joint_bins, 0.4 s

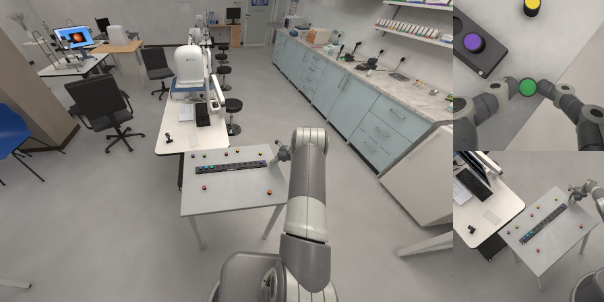R joints 9 66 -14 71 45 50 -28, 796 -109 42, 34 32 -88, 74 -67 5, 20, tips 0 -23 176, 30 123 159, 0 20 178, -30 123 159. Torso joints 827. Camera 21 163 898, 70 5 -72, 8 -100 0

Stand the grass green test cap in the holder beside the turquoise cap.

110 103 130 156 128 119 137 8 128 129 128 128 121 133 128 127 128 128 121 133 128
